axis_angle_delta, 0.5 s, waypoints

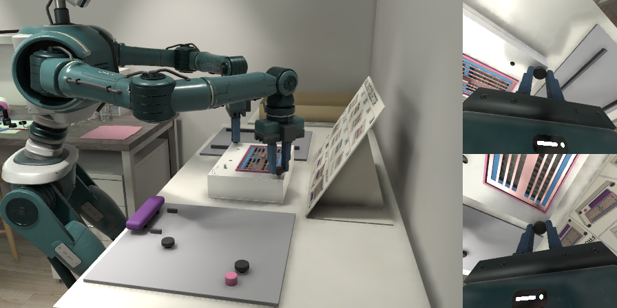R 565 -302 93, 0 1 -100, 93 36 0, 25. L 494 -7 89, 0 -1 -100, -2 100 -1, 25. Base. Camera 356 -1273 462, 9 94 -32, 99 -10 -2

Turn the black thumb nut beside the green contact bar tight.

right position: 0.0 -0.1 -0.7; rotation: 0.00 0.02 -1.00 1.0; gripper: 0.0
left position: 0.0 0.0 -0.2; rotation: 0.20 0.21 -0.96 0.8; gripper: 0.0
base: 0.0 0.0 0.0
